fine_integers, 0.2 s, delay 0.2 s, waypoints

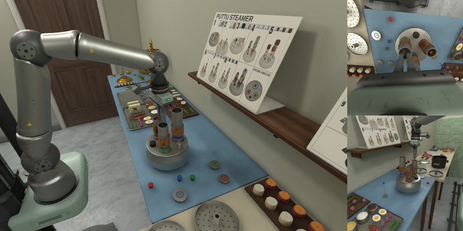R 498 -31 1108, 0 0 -100, -17 99 0, 8. Base. Camera 320 -647 1510, 30 80 -52, 93 -37 -4
49759,-3090,110773,2706,-31286,-7,847,0,0,0

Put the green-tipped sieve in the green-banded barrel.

49732,-3117,108966,2628,-31312,25,0,-3,-49,-1
